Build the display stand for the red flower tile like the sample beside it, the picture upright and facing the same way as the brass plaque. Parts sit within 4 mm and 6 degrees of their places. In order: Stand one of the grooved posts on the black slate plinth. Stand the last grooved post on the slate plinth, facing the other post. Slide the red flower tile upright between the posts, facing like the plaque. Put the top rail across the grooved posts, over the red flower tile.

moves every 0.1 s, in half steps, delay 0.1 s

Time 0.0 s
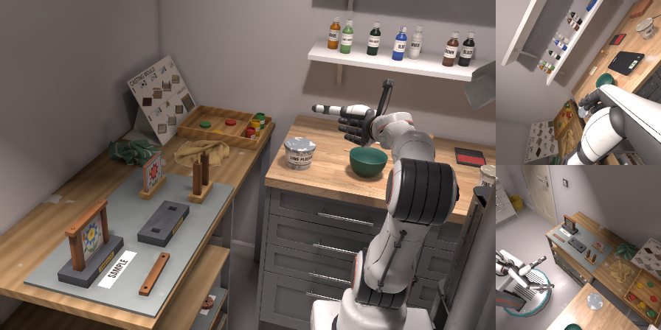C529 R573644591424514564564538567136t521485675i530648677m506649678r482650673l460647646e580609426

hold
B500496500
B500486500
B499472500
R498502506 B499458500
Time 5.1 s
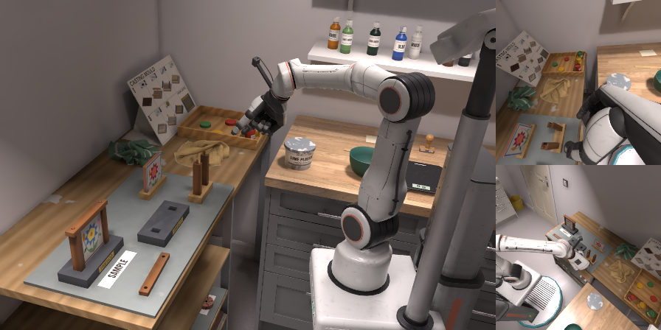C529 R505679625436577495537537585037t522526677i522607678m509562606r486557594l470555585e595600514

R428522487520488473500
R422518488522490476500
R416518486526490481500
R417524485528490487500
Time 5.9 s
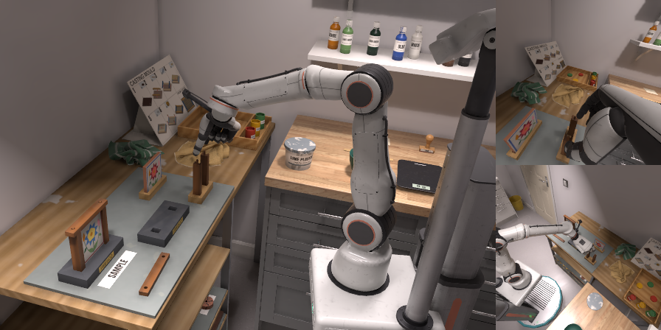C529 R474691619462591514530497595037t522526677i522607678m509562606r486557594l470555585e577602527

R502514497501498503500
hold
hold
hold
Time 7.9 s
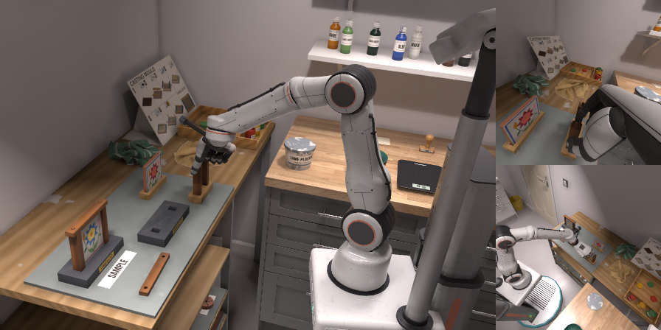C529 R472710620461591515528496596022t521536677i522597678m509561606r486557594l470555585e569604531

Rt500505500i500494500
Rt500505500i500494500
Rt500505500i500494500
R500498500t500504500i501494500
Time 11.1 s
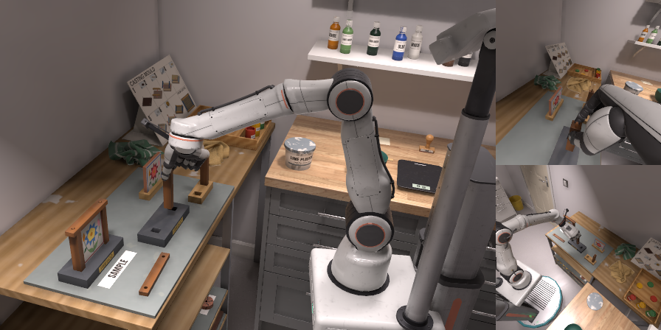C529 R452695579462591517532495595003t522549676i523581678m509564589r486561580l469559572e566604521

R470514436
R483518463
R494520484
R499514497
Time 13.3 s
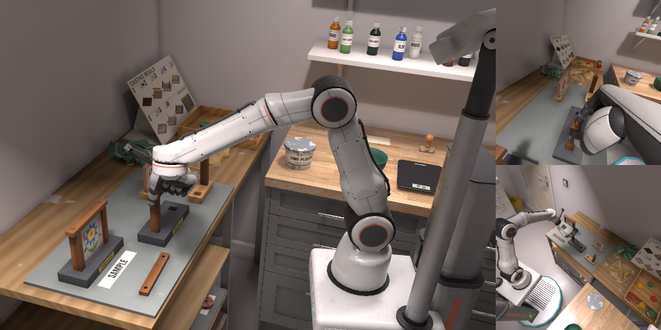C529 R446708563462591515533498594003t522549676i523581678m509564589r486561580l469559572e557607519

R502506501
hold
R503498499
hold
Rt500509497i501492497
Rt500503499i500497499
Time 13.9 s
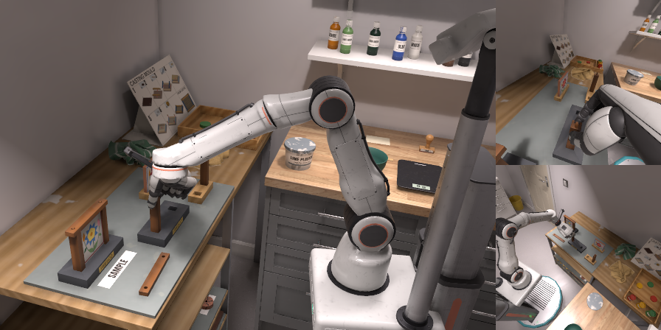C529 R446709563462591515533498594003t522548676i523581678m509564589r486561580l469559572e556608519

R502496501t500499500i500501500
R502494501t500499500i500501500
R502492501t500498500i500502500
Ri500502500
Rt501495500i499507500m500499502r500499502l500499502
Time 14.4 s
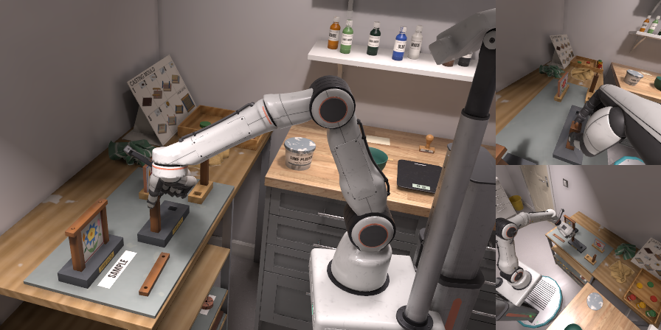C529 R446708563462591515533498594007t521546677i523583678m509564589r486561580l469559572e556607519

Rt500490500i498513500m500500503r500500505
Rt500489500i499513500m500498509r500499506l501497507
R503496499m500499506r500499504l501498505
R503484499t500497500m500499509r500495506l502497505
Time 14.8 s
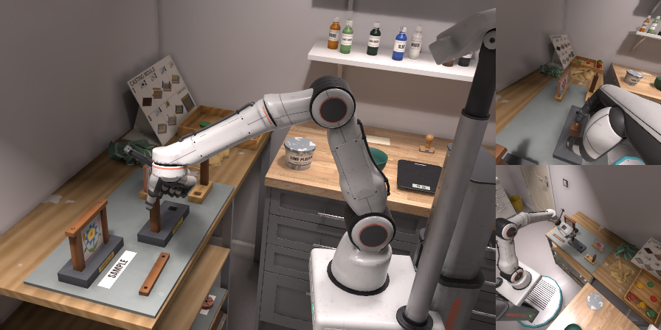C529 R446708563462591515533498594023t521535677i521597678m509562596r486560585l469556577e556607519

R503468499i500501500m499500508r500497507l501498504
R502452501r500499506
R502440504498500499500m500500503r500500503l500500502
R510436518498500496500r500500502l500501502
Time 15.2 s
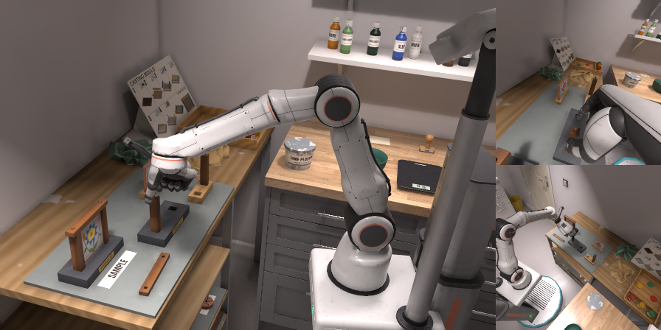C529 R446701563462591515533498594026t521533677i522600678m509562604r486557593l470554582e559606518

R515438536498498492500m500500501
R523450560498498489500l501501502
R532466580496500488500
R536484592496500488500
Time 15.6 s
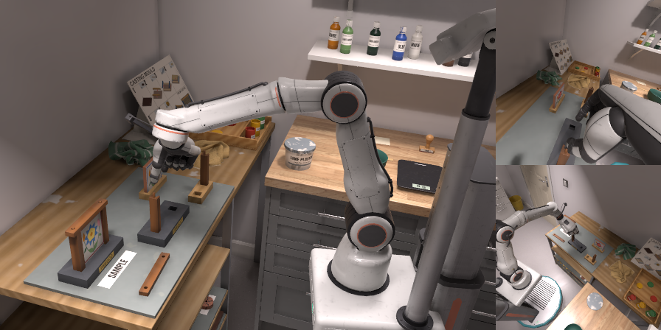C529 R450689573468594513532498595026t521533677i522600678m509561605r486557594l470555584e563605520

R538492596497498486500
R538498596497498486500
R537502593499500487500
R537506593500500486500
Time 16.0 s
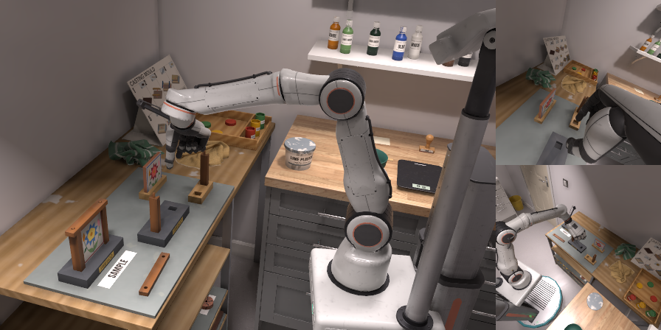C529 R458688593478597509530498595026t521533677i522600678m509561605r486557594l470555585e564605525

R537506593498498484500
R538506596498498484500
R536506595499498487500
R536512595499500487500
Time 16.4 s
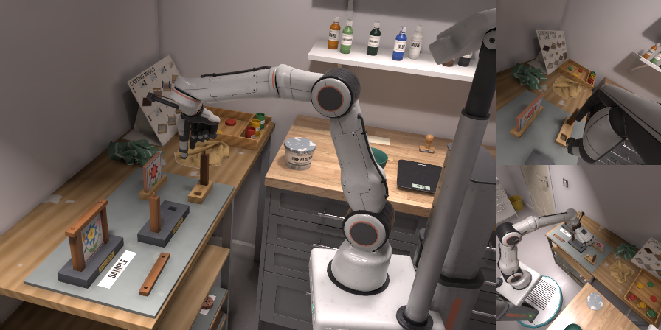C529 R466690613489599506528497596026t521533677i522600678m509561605r486557594l470555585e561607532

R537514590499500487500
R532520583500500488500
R529526573502500489500
R521532549503500492500
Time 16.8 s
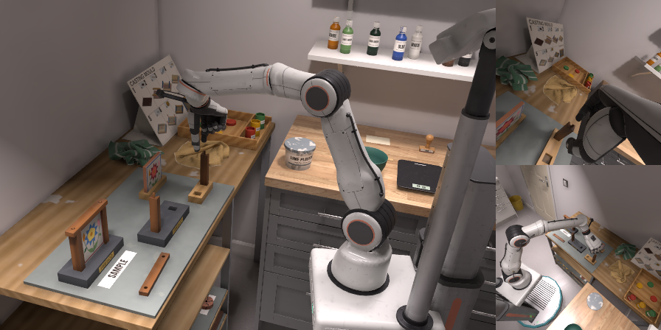C529 R474694633498600504528497596026t521534677i522600678m509561605r486557594l470555585e557610540

R511530524500500496500
R504518505
hold
R502498497
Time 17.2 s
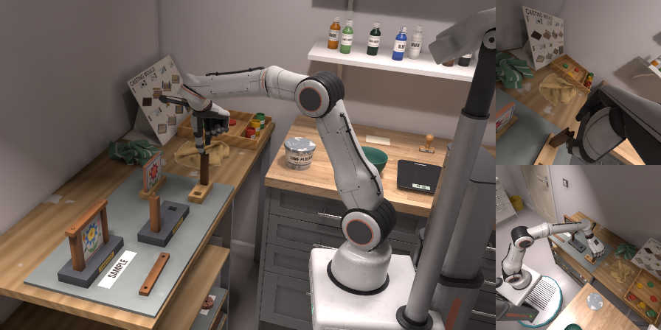C529 R476699638501600503527496596026t521534677i522600678m509561605r486557594l470555585e554613545

hold
hold
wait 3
R502498497
hold
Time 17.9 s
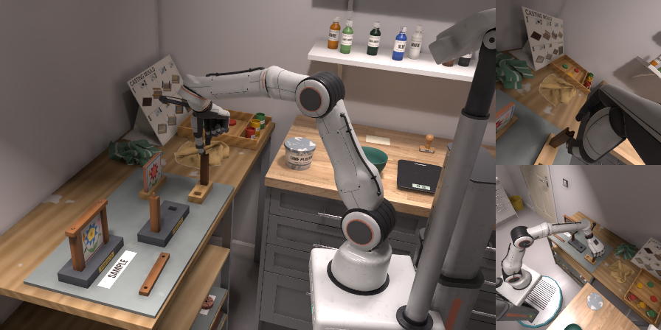C529 R476699638501600504527496596026t521534677i522600678m509561605r486557594l470555585e554613544

hold
R501496498
hold
R501500498t500502500i500498500
R501514498t500505500i500495500
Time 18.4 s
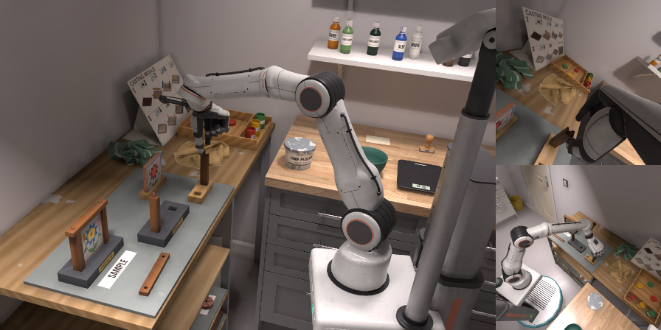C529 R476699638501600504527496596026t521534677i522600678m509561605r486557594l470555585e554613544

R502528497500498500500
R502538497t500504500i500495500
R503540499t500504500i500495500
R503536499i500495500
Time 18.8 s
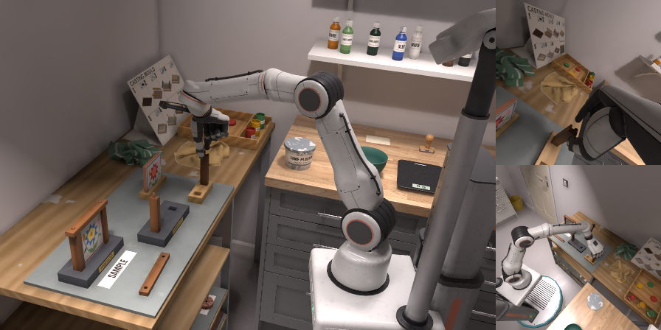C529 R476704637501600504527496596018t521539677i522595678m509561605r486557594l470555585e553613545

R503524499t500504500i500494500
R502510497t500504500i500494500
Rt500504500i500494500
Rt499504500i500494500
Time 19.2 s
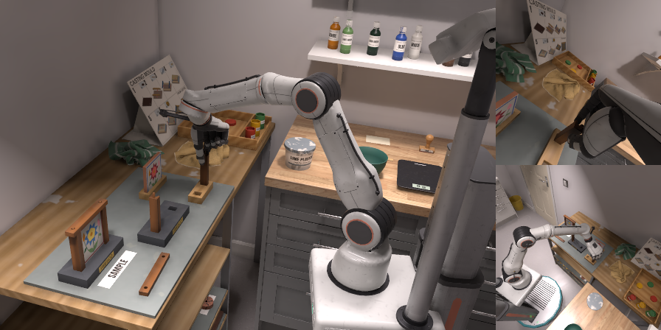C529 R476710637501600504527496596010t522543677i522588678m509562605r486557594l470555585e552614546

Rt499504500i500494500
R503498499t500504500i501494500
Rt501502499i501496498
Rt501507498i501492497m500500498r500501497l500500498
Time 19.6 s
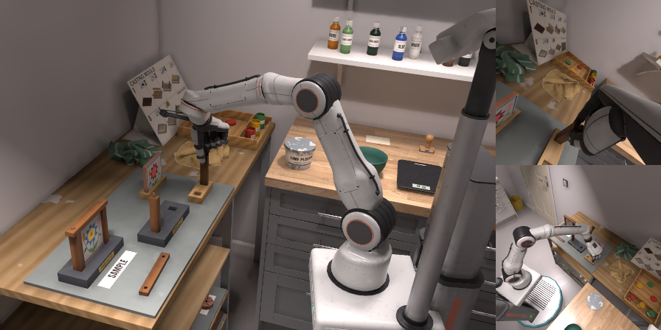C529 R476710637501600504527496596004t521547677i522582679m509562605r486557594l470555585e552614546

Rt501512497i502489496m500500495r500500496l501500496
Rt501513496i502488496r500500496
Ri502488496m500500495r500500496l501501496
Rm500500496r500500496l501501496
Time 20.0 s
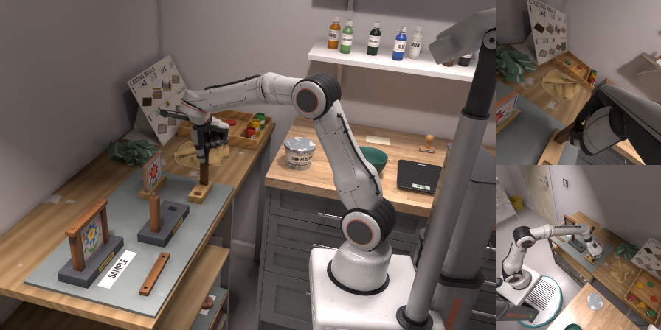C529 R476710637501600504527496596002t522548676i523581678m509562601r486557590l470556581e552614546

Rm500500496r500500496
Rt500508498i501492497m500500496r500501496l500501497
Rt500505499i501495499m500500496r500501496l500501497
R501496498m500500496l500501497
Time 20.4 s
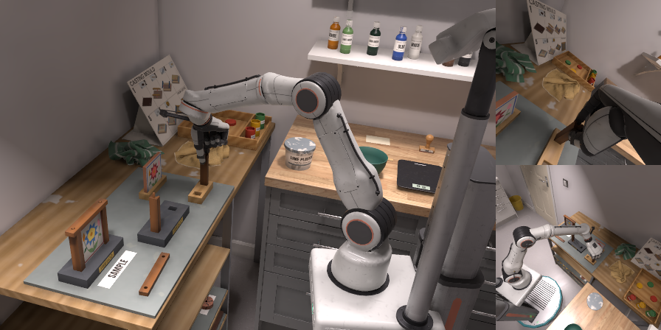C529 R476710637501600504527496596002t522548676i523580678m509562596r486557585l470557577e552614546

R501480498m500501497r499502498l500501498
R501464498500498500500
R500456496502490501500i500494498r499502499
R499462490500480500500t500507498i500493497
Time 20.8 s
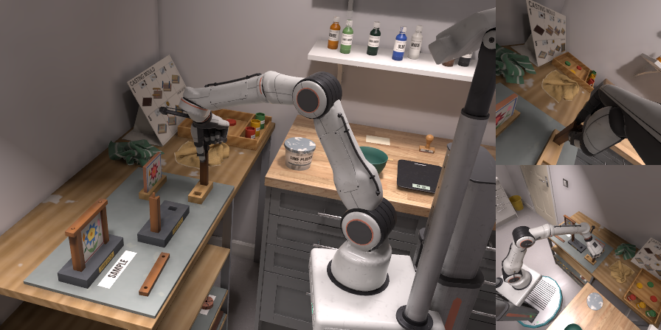C529 R476707637501600504526496596003t522547676i523581679m509563592r486559582l469558574e553614545

R495472485500470500500t501508498i501492497m500500499r500501499
R493482481500466500500t501510497i501491497m500500498r500501498l500501499
R492490478499464502500t501511497i502490497
R491490477499462502500t501512497i502489497r500501498
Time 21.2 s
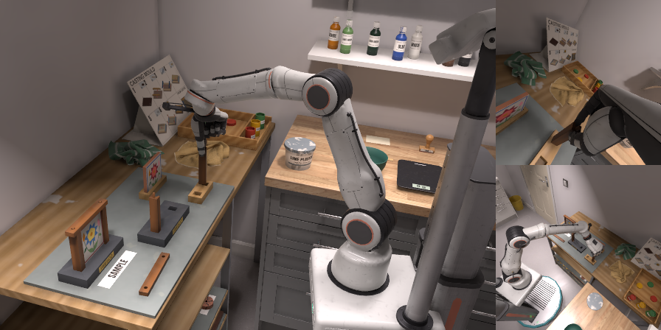C529 R475701635501600504507496600003t521548676i523580678m509564591r486560581l469559573e559610541

R492490478499464502500i502488496m500500499l500500499
R491492480499464502500
R493494481499464502500
R492496478499462502500
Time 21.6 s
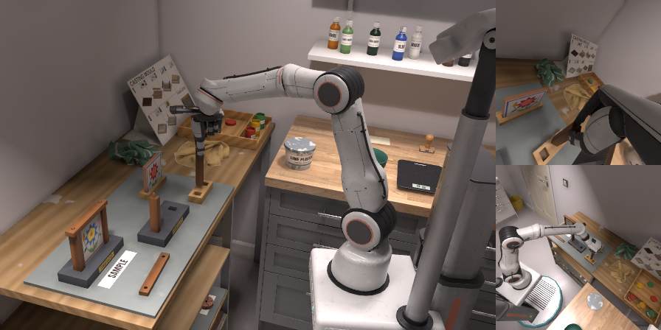C529 R472699630500600504479496598002t521548676i523579678m509564590r486561579l469559572e565607538

R491494480499462502500
R493494481499464502500
R493494481499464502500
R494496480499462502500
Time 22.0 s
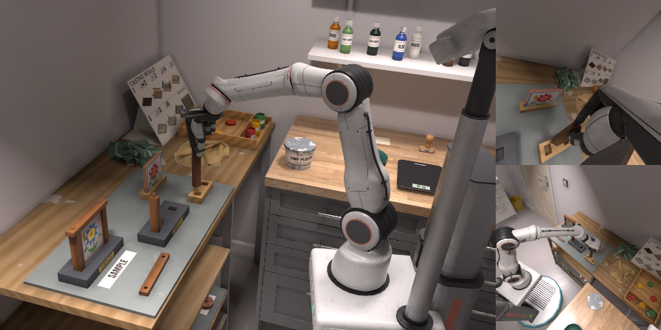C529 R470699626499600504452496588002t521548676i523579678m509564590r486561579l468559572e569605536

R493496481499462502500
R493496481499464502500
R491496480497464501500
R492496483497464501500
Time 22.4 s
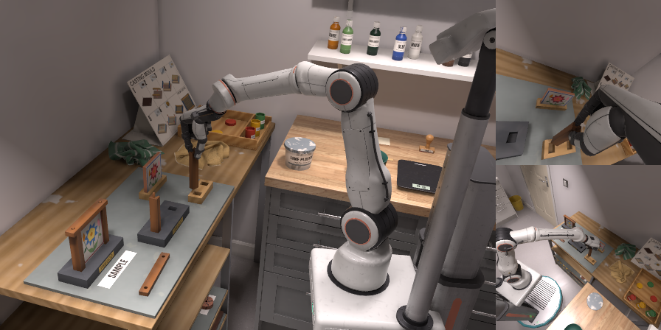C529 R468698622498600503430496571002t521548676i523579678m509564590r486561579l468559572e571604536

R492496483499462502500
R491496480499462502500
R493496481496464502500
R492496483496464502500
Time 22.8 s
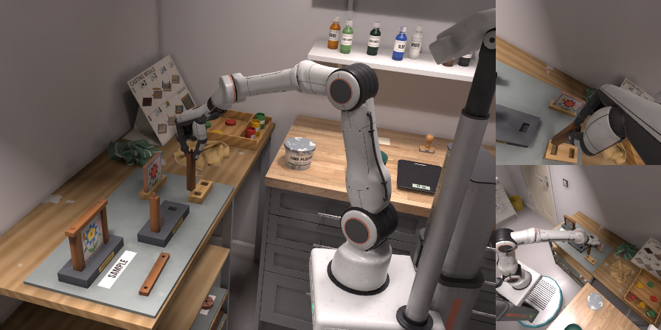C529 R466697619498600503413496549002t521548676i523579678m509564590r486561579l468559572e571605537

R491496480497462501500
R491498480497462501500
R491498480497462501500
R492496483499462502500
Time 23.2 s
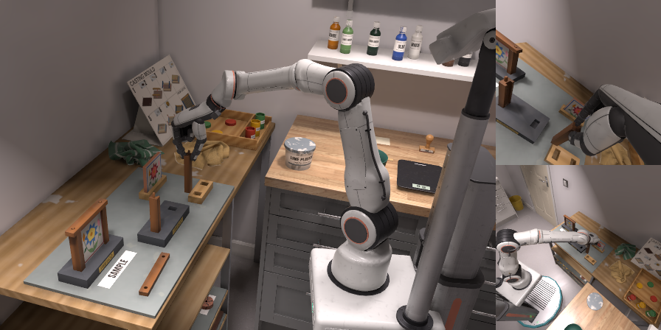C529 R464697615497600502403497523002t521548676i523579678m509564590r486561579l468559572e570606541

R493496481497464501500
R493496481497464501500
R493498481497464501500
R491498480497462501500
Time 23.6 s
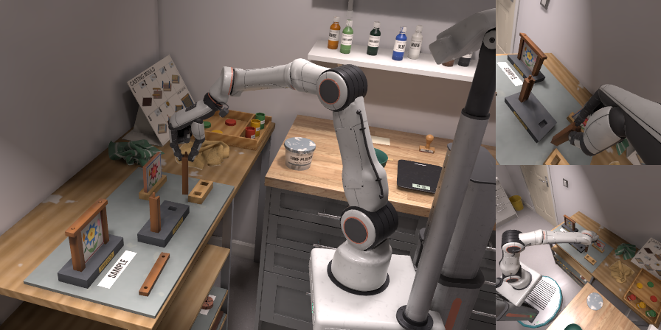C529 R462697611497600501400497496002t521548676i523579678m509564590r486561579l468559572e566608545

R492498483497464501500
R492498483498464499500
R493498481498464499500
R491498480498462499500
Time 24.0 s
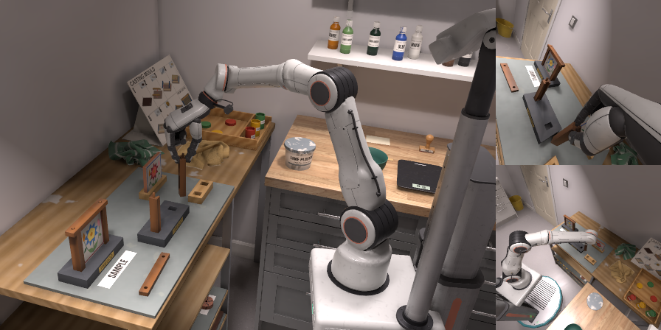C529 R460696607497600500405497468002t521548676i523579678m509564590r486561579l468559572e562612550

R491498480497462501500
R491498480498464499500
R491498480498464499500
R491496477498464499500
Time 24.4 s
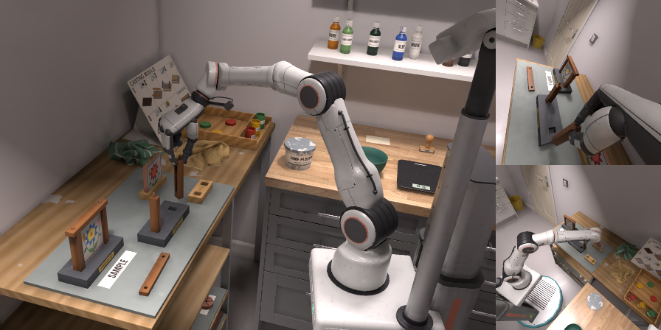C529 R458696604497600499418497443002t521548676i523579678m509564590r486561579l468559572e556617555

R491498477498464499500
R490498479498462499500
R490500479498462499500
R491502477498464499500
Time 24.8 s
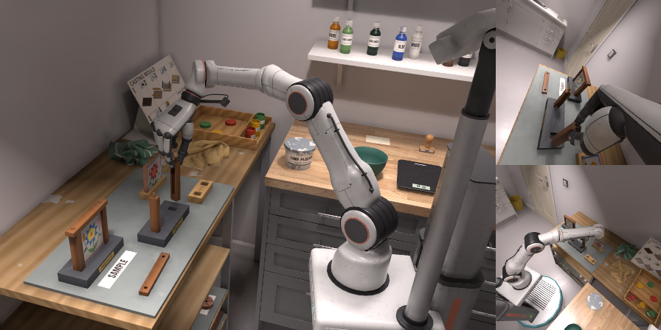C529 R455696599497600498437497423002t521548676i523579678m509564590r486561579l468559572e549623559

R491502477498464499500
R490504479499466497500
R492512483499474497500
R498520489498484499500
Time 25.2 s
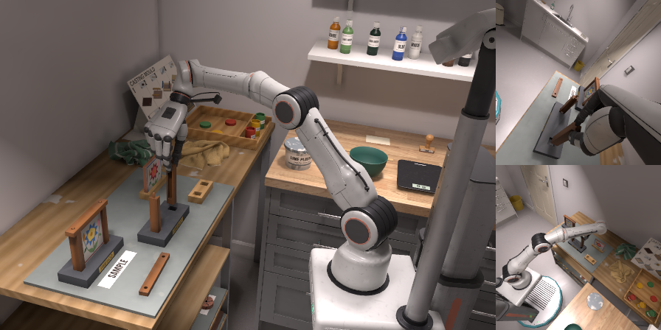C529 R453697595498600498460497408002t521548676i523579678m509564590r486561579l468559572e541631562

R503514495500492500500
hold
Rt501510497i501490497
R501498498t501506498i501494498
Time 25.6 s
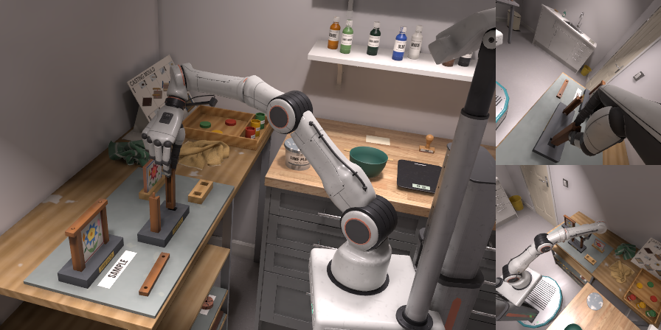C529 R452700594498600497467497406002t521548676i523579678m509564590r486561579l468559572e539633562

Rt501505499i501495499r499500501l501500501
Rm500500502l501499502
Rr500500502
hold
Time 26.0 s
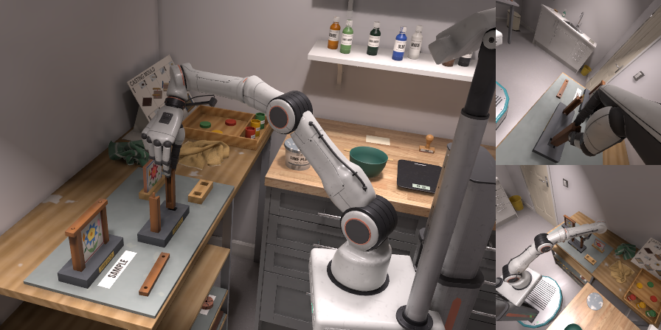C529 R452700594498600497467497406003t521547677i523580679m509564591r485561581l469559573e539634562

hold
R508494503497498501500
R512492508
R508498505497498501500t501506498i501494498m500499501r500499500l501500501
R504506500i501495498
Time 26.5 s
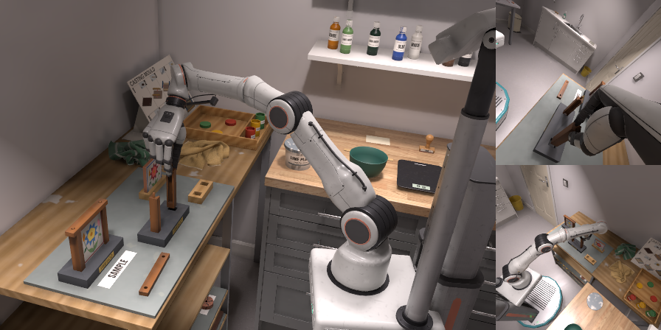C529 R453699594498600496468496405003t521547677i523580679m509564591r486561582l469558574e539634563

R504512498m500500501
R502512497i500495498
R501512498
R501514498
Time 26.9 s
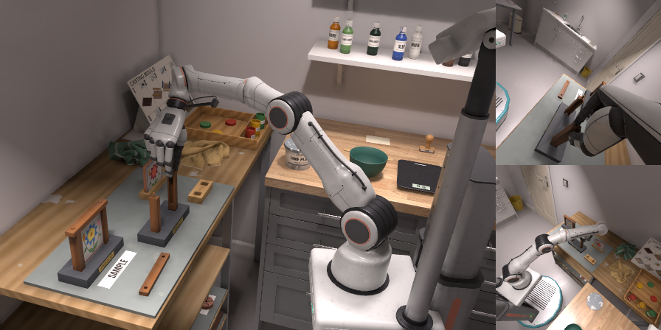C529 R453702595498600495469495405003t521547676i523580678m509563593r486560582l469558575e539635564

R503514499
R504514498
R504512498
R501510498
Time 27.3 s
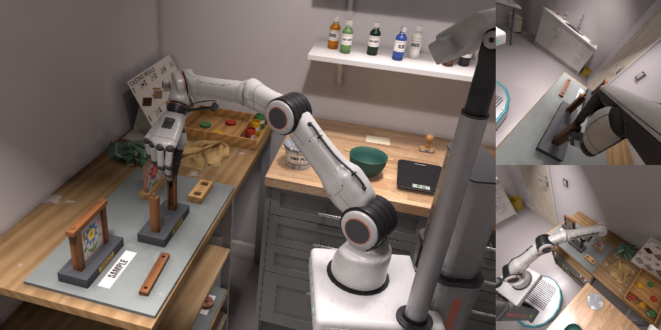C529 R453705595498600495469495405003t521547676i523580678m509563593r486560582l469558575e538635564

hold
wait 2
Rr499500500
R503496499t500501499i500501499m500500503r500499503l501499502
R503494499t500493500i499511500m500498506r500496505l500499502
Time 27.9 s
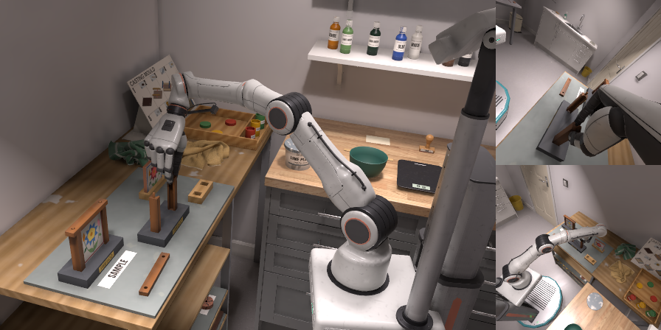C529 R453707595498600495469495405003t521547676i523580678m509563593r486560582l469558575e538635564

R501490498t500487500i499518500m500496508r500498509l501497505
R502478497t500488501i499516501m500498506l501496505
R502466497i499509500m500499504r500501505l501498504
R501452498m499501503r500500503l501500503
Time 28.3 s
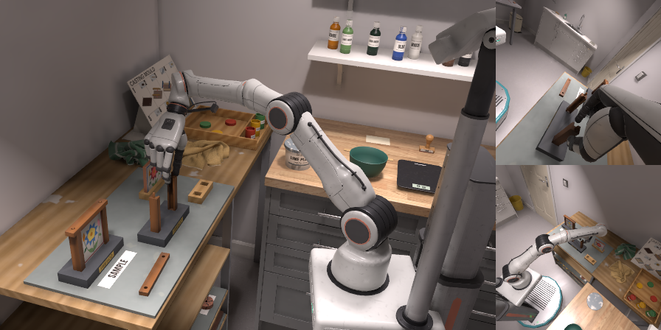C529 R453705595498600495469495405021t521536676i522597678m509560601r486557591l470555580e538635564

R501450498r500500502
R503456499m500501502l500501502
R503468499m500501502
R501484498i500499500
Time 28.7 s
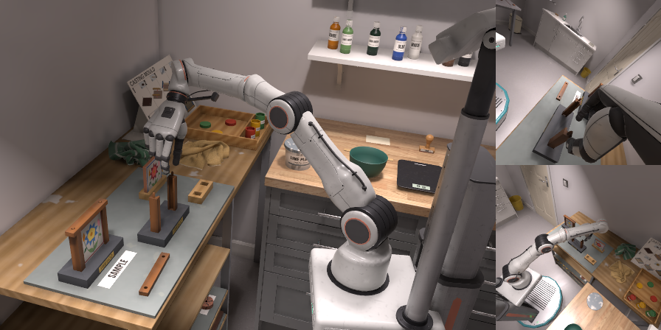C529 R453695595498600496469495405026t521533677i521600678m509561604r486557594l470555583e539634564

R502494497
hold
hold
hold
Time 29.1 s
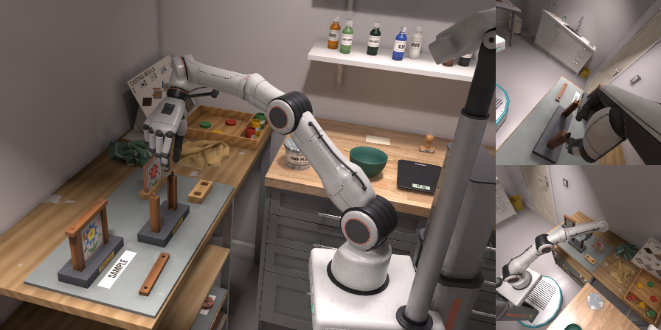C529 R453693595498600495469495405026t521533677i522600678m509561605r486557594l470555584e539635564

R501498498t500496501i500506502m500500505
Rt500482503i501519503m499504526
Rt500467501i505534501m497531556
Rt501464498i509537497m496572561
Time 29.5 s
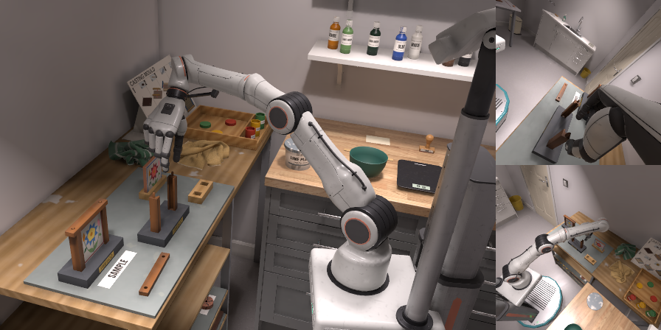C529 R453693595498600495469495405037t521526679i522609680m509561616r486557594l470555584e539635564

Rt501470496i509527496m501571539
Ri507513497m503548512
Rt500493498m503523500
Rm501511499
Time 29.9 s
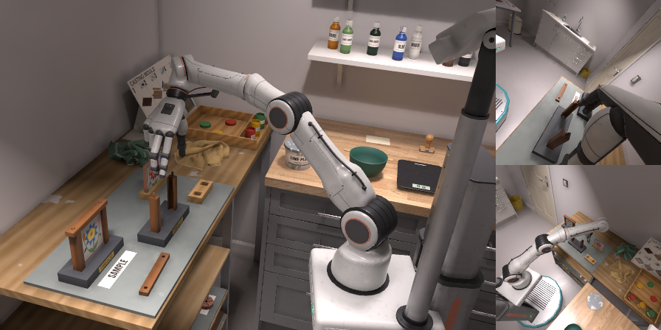C529 R453693595498600495469495405136t522486676i532649677m508638679r486557594l470555584e539635564

Rt500506502i501500500m501499500
R500492504502506501500t499512501i500496499m500490500
R496486509502514504500t499516501i500492499m500488500
R491488518503522507500t500511500i500492499m500489500
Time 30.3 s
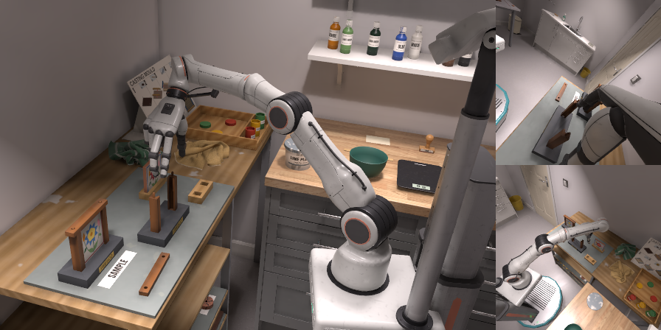C529 R453693595498600496467496406130t522491677i534642679m509643678r486557594l470555584e539634564

R487496527505528508500t500510500i500490500m500488500
R485502531505532508500t500512500i500488500m500488500
R483506530505534510500t500512500i500489500m500488500
R484506528507534512500t500510500i500489500m500488500
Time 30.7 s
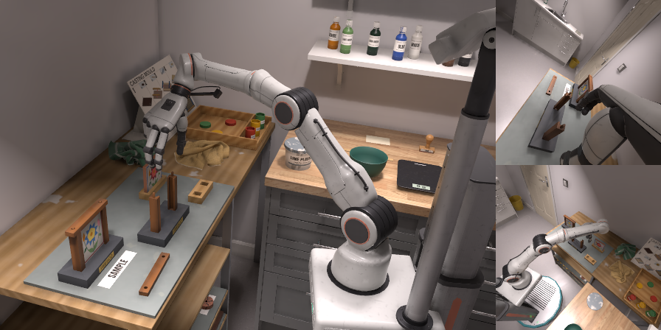C529 R450692601494600499449496414098t521508677i533627678m509627678r486557594l470555584e543631563

R487506527508534510500t500509500i500488500m500488500
R485506526508536510500t500498500i500501500m500499500
R485508526509536508500t500503500i500499500m500498500r500500499
R487508525509534508500t500502500i500495500m500496500r499500500
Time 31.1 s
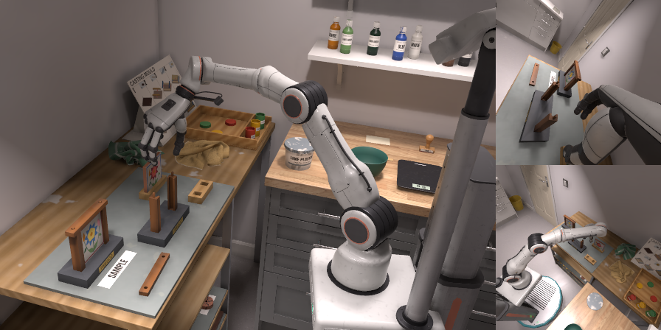C529 R446694608489599505429496430076t521518677i533615678m509614678r486557594l470555584e548624560

R485508524509532508500t500504500i500495500r499500500
R485506524510534507500t500504500i500495500r500500501
R486506522512534508500t500504500i500499500m500498500r501500499
R484508521512534508500t500500499i500499500m501500500r501500500
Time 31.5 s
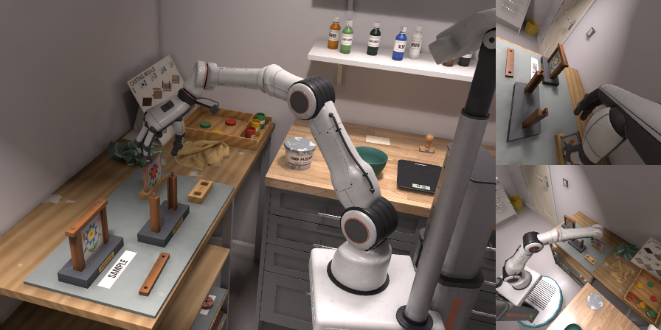C529 R442696614488598514414496450069t521521677i533612678m509610678r485557594l469555584e551620556

R485510524511534505500t500501500i500498500m500499500
R484510525512534503500i500499500m500501500
R482510524512534503500
R483510522512534503500
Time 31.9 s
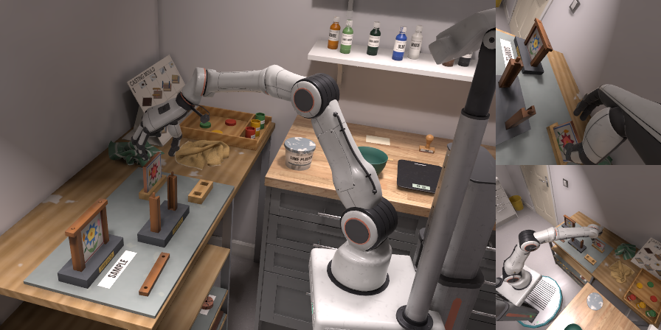C529 R439699620490597523404496473066t521523677i533610678m509609678r486557594l470555584e553617552

R484510525512534503500
R482512524512534503500
R481514526513534501500
R479516525512534500500
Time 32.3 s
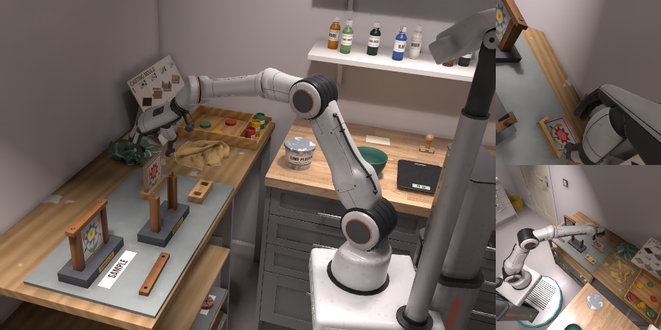C529 R435702626496595532400496499066t521523677i533610678m509610678r486557594l470555584e551617550

R478516526512532500500
R483518520510526499500
R490520512510518499500
R495512504
